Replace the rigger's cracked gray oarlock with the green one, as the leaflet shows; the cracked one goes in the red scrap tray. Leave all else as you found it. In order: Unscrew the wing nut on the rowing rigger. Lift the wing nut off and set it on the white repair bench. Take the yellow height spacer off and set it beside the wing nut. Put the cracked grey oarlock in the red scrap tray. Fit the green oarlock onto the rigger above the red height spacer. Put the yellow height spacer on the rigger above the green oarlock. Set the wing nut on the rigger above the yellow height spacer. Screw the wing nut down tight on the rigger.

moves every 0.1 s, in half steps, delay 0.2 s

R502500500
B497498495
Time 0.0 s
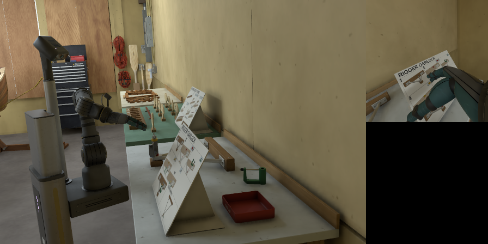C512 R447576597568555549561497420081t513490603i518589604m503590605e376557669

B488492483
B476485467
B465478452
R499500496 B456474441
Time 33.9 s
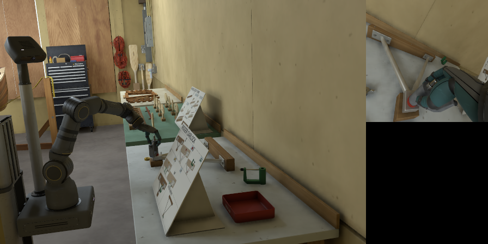C512 R455618675516598512590491457024t513521604i518558606m503558605e383559612

Rm500498500
Rt500505499i500496499m500500499
Rt500509499i500494499m500499500
Rt500507499i500495499
Rm500498499
Rt501507499i499495499m500497499
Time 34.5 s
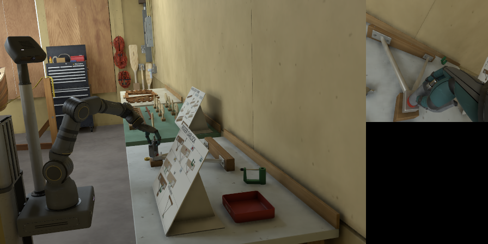C512 R455618675516598512590491457023t513521604i518557605m503557605e383559612

Rt501508498i499494499
hold
Rt501510498i500492498m501496499
hold
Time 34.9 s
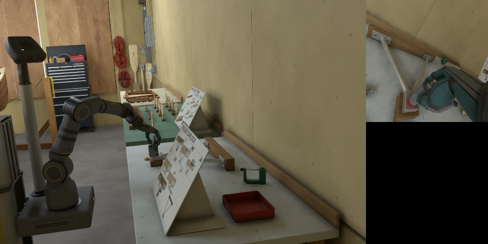C512 R455618675516598512590491457022t513522604i518557605m503556605e383559612

R502482499
R502456499t501511497m500496499
R502428499
R499410498t501512497
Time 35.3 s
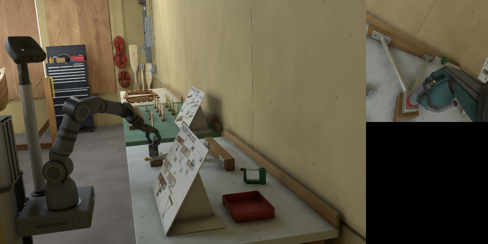C512 R455617675516598512590491457021t513522605i518556605m504556605e383559612

R501398497i499492498
R501394497t501513496i499491497
R501384497500498500500m500495498
R501372494497494499500e513506506
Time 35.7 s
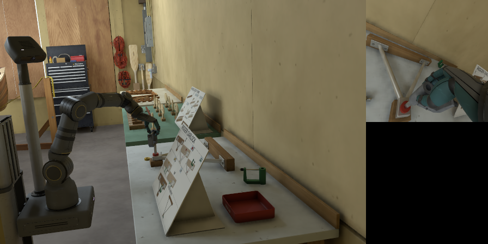C512 R455603675516598512590491457021t513522604i518556605m503556605e381558612

R503362486496492500500i499491498e519508507
R507356474493488500500
R511358458492488503500
R515364441491488501500
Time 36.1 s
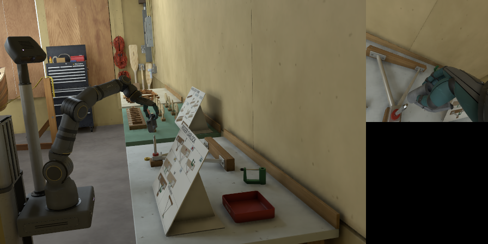C512 R456579674515598510591490461021t513522604i517556605m503555605e382559614

R519380422492488503500
R523394402494488502500
R526414384494488502500
R531432369491486501500
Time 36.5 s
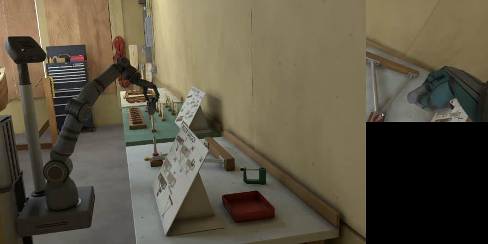C512 R458561665514599508594489467021t513522604i517556605m503555605e385560616

R533452361491486501500
R534470355491486501500
R535486353492488503500e484490437
R534498351492488503500e483492435
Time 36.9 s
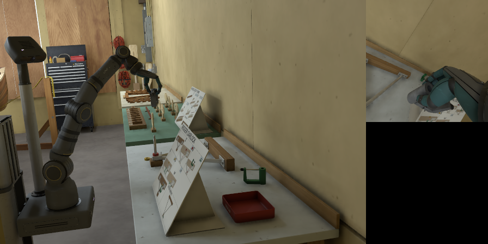C512 R463550641512599504596489476021t513522604i517556605m503555605e385560610

R535510353492488503500e481496436
R535518353492486503500e483500442
R532524357494488502500e486502445
R530528365494488502500
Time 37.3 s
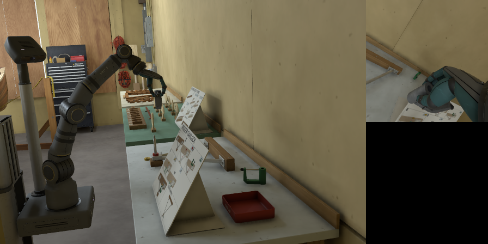C512 R469550618510599501598490483021t513522604i517556605m503555605e382559600

R525526387494490502500
R519522414
R512514445
R508506471498498501500t500513497i500491498
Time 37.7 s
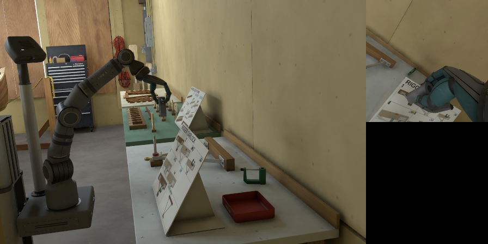C512 R473555598509600499599490490021t513522604i517556605m503555605e381560592

R504502488
hold
hold
hold
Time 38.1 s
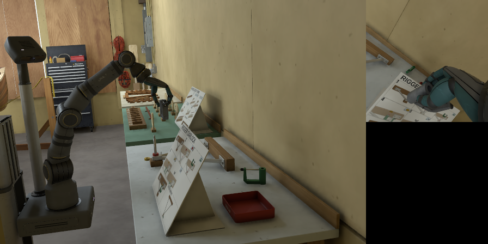C512 R474556595509600498599491491021t513522604i518556605m503555605e382560591

B500498501
B500495502
B500489504
B499483506
B499478508
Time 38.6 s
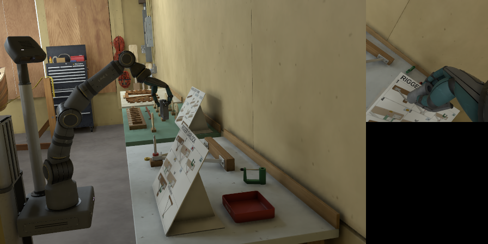C512 R474556594509600498599491491021t513522604i518556605m503555605e383560589

B499473509
B499468511
B498463513
B498459515
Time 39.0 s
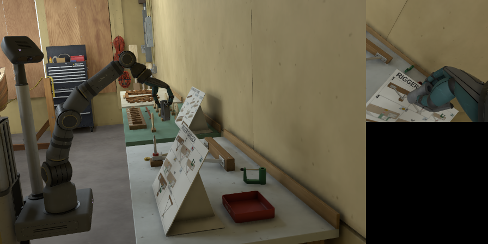C512 R475556588509600498599491494021t513522604i518556605m503555605e384560579

B498454516
B498450518
B498446519
B499442520
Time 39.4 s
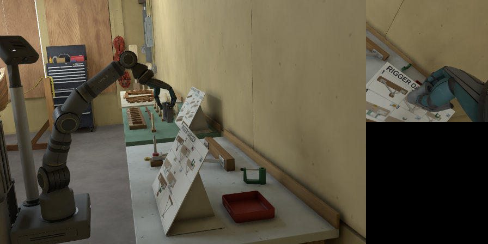C512 R478556577509600499600491497021t513522604i518556605m503555605e387560567

B499438521
B498435523
B498433524
B498431525
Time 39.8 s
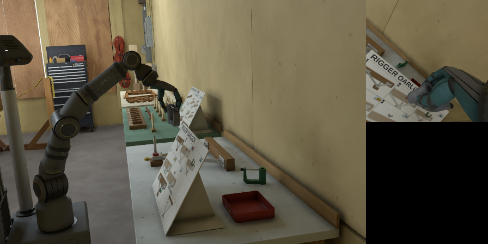C512 R483556561509600499600491503021t513522604i518556605m503555605e393560546

B498429525
B498427526
B498425526
B498424527
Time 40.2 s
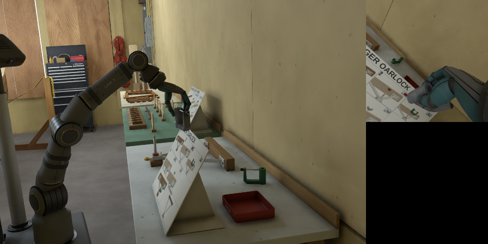C512 R490556542509600500599491510021t513522604i518556605m503555605e401560520

B498424527
B498424527
B498424527
B498424527
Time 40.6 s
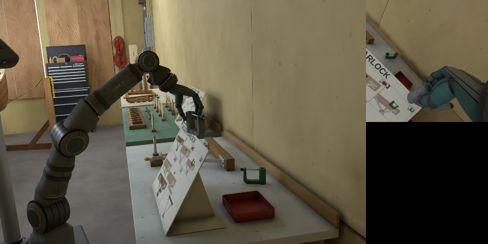C512 R501556520509600501598491519021t513522604i518556605m503555605e416560487

B498425526
B498427526
B498429525
B498431525
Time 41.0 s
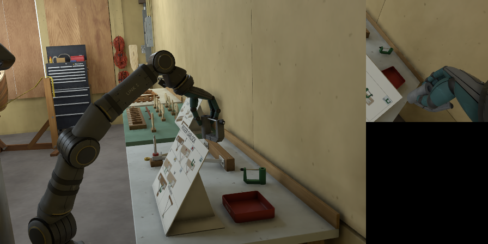C512 R512556500509600502596491527021t513522604i518556605m503555605e430560461

B498433524
B498436523
B498439521
B498442520
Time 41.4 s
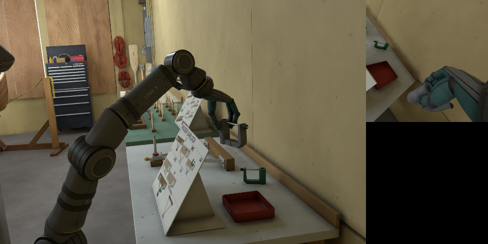C512 R524556484509600502594491534021t513522604i518556605m503555605e444560439

B499446519
B499450518
B498454516
B498459515
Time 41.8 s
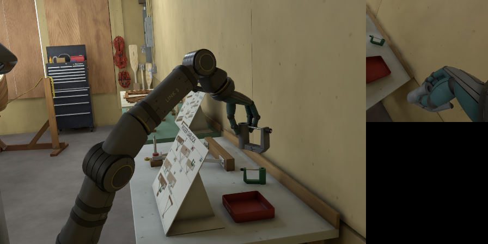C512 R533556472509600503592491539021t513522604i518556605m503555605e454560426

B499464513
B499468511
B499473509
B499478508
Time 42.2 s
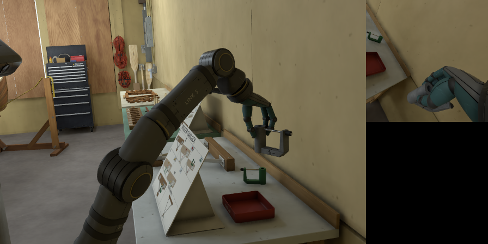C512 R541556463509600503590491543021t513522604i518556605m503555605e464560413

B499484506
B499489504
hold
B501496503
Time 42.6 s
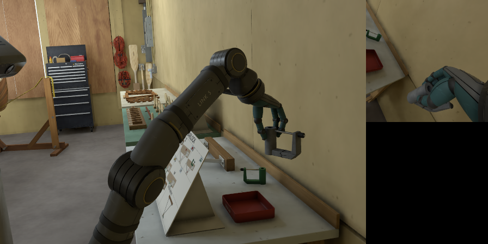C512 R546556458508600503589491545021t513522604i518556605m503555605e470560407

B505493510
B509486519
B514478529
B519471539
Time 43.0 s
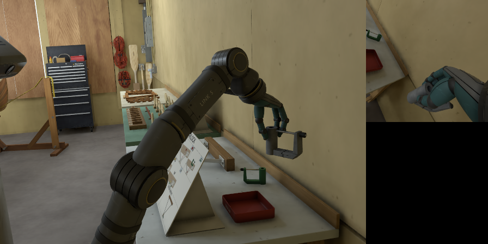C512 R546555459509600503588491546021t513522604i518556605m503555605e472560406

B523465548
B527460555
B531455562
Rt502514496m501496499 B534450568
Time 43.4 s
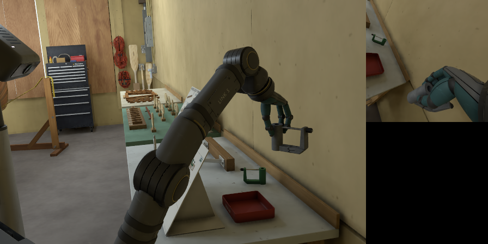C512 R553556469508600504581491557021t513522604i518556605m503555605e489560407

B537446574
B539444578
B541443580
B542442582
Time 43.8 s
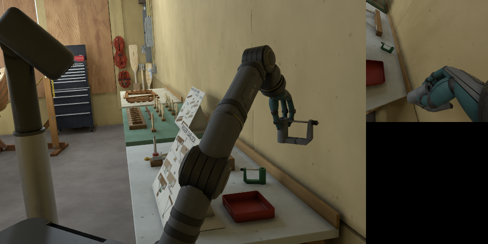C512 R560556484507600506570491571021t513522604i518556605m503556605e506560412

B542441582
B541442581
B540443579
B538446576
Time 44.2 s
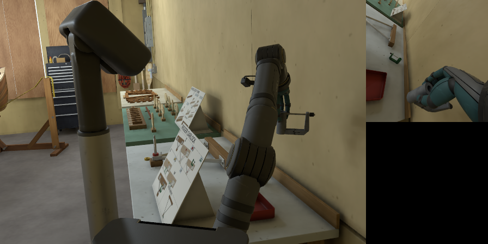C512 R565556508506600507551491585021t513523604i518556605m504556606e529560424

B536449571
B532453565
B529457559
B525463551
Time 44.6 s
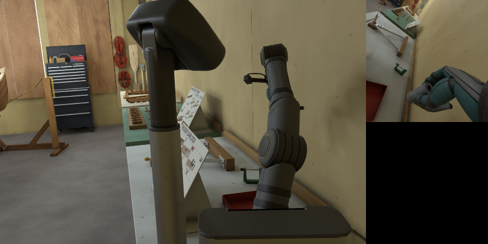C512 R565556529504600508531491595021t513523604i518556605m504556606e548560439

B521469543
B516475534
B511482525
B507489514
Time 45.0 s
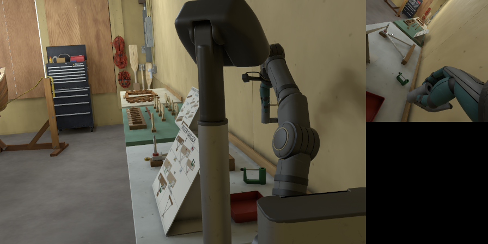C512 R561556546502600509514491599021t513523604i518556605m504556606e561560455

hold
hold
hold
hold
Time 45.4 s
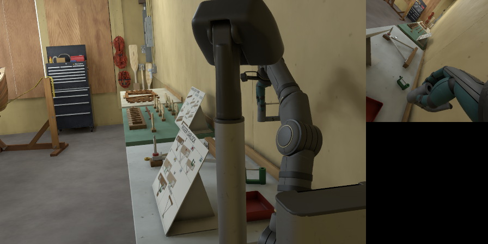C512 R560556549502600509511491599021t513523604i518556605m504556606e563560458

hold
R492522495500490500500
R485546488500480500500
R475574480500470500500
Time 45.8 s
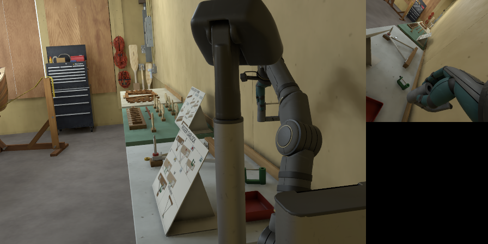C512 R560556549502600509511491599021t513523604i518556605m504556606e562560457

R471596478500464500500e489478417
R469614478499460498500e511490426
R466626474499456498500
R464628471500452500500
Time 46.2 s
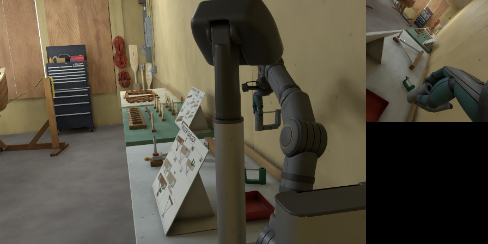C512 R556567546501600509494491599021t513523604i518556606m504556606e562557444

R461628466502448499500
R458630465502448499500
R456632466502448499500
R458632468502448499500
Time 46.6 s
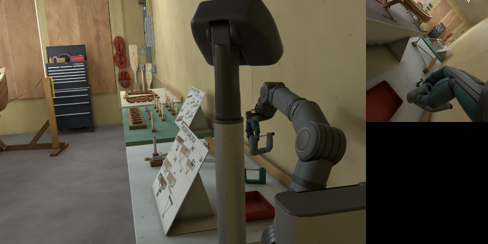C512 R550589542499600509468491594021t513523604i518556606m504556606e573560437

R463626472502450499500
R469610478502458499500
R480588484500468500500
R488560493500480500500
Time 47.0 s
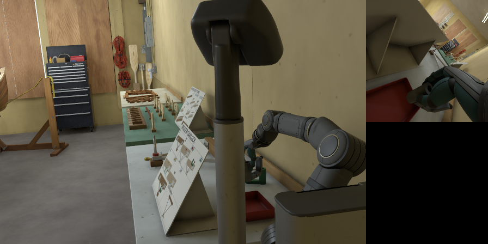C512 R544607537498599510446490583021t513523604i518556606m504556606e582564436

R495532496
hold
hold
R501500502
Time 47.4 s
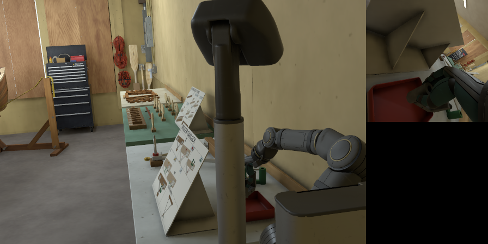C512 R541619535496599510434490574021t513523604i518556606m504556606e588568439

hold
R501502502
R499518498
R496536498
R496548498
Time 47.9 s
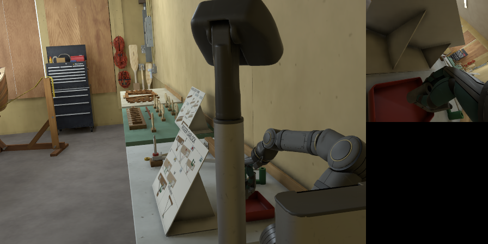C512 R541619535496599510434490574021t513523604i518556606m504556606e588568439

R497550499
R500548500
R500542500t500510497i500493498m500496498
R500530500t500503499i500498499m500499499
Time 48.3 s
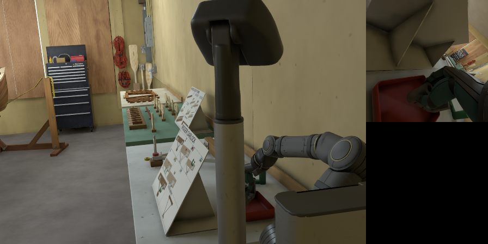C512 R541626535496599510434490574021t513523604i518556606m504556606e588569440

R501516502t500499500i500501500m500501500
Rt500499500i500502500m500502500
Rt500499500i500502500m500502500
Rt500498500i500502500m500503500
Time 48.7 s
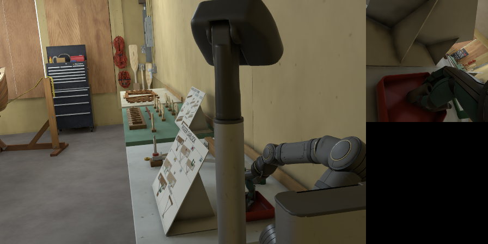C512 R541632534496599510434490574024t513521604i518557605m503557605e589569441

Rt500494500i500505500m500506500
Rt500490500i499509500m500510500
Rt500492500m500508500
hold
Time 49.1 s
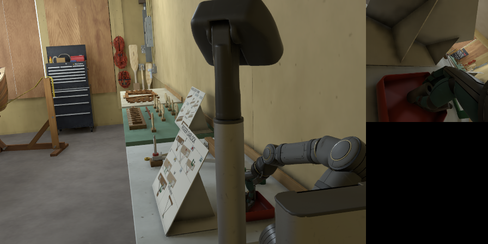C512 R541632535496599510434490574029t513519604i518560605m503560605e589569441

hold
hold
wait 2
R500476500
R501454502
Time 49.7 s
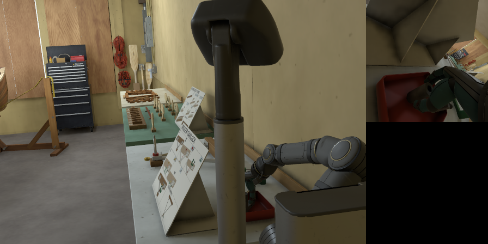C512 R541632535496599510434490574044t513511604i517568605m503568605e589569441

R503438508501508497500
R509438521501518497500
R521448551501538494500
R535458582501556494500
